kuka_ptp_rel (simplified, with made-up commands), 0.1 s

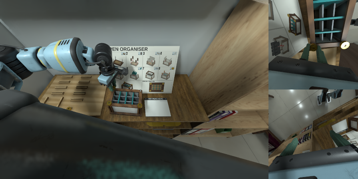R joints 18 120 29 130 -50 90 -132, 290 -320 360, 0 0 -100, 0 100 0, 110. L joints 102 50 -91 116 -96 87 -32, 430 224 119, 1 1 -100, -99 13 0, 23. Torso joints 470. Base. Head 15 53. Camera 143 20 541, 58 15 -80, 26 -97 0

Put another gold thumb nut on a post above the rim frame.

R: PTP_REL {A1 0.09, A2 -0.02, A3 0.01, A4 0.01, A5 0.03, A6 0.05, A7 0.02}
L: PTP_REL {A1 0.09, A2 0.20, A3 -0.04, A4 0.14, A5 -0.08, A6 -0.07, A7 -11.05}
L: GRIP(1.4)
